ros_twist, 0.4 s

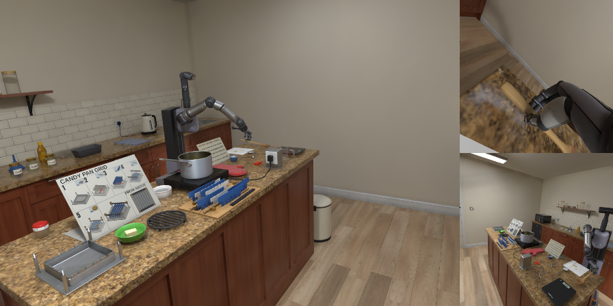R 577 2 53, 0 0 -100, 47 88 0, 10, tips 9 24 105, 17 45 104, 3 47 105, -9 37 46. Base. Camera 1157 -2600 657, -27 93 -26, 96 26 -8

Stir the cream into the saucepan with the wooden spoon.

twist: {linear: {x: -0.002, y: -0.001, z: -0.030}, angular: {x: -0.03, y: -0.08, z: -0.10}}
gripper: {position: 0.000}
thumb: {thumb_x: 0.000, thumb_y: 0.000, thumb_z: 0.000}
index: {index_x: 0.000, index_y: 0.000, index_z: 0.000}
middle: {middle_x: 0.000, middle_y: 0.000, middle_z: 0.000}
ring: {ring_x: 0.000, ring_y: 0.000, ring_z: 0.000}
cmd_vel: {linear: {x: 0.000, y: 0.000}, angular: {z: 0.000}}
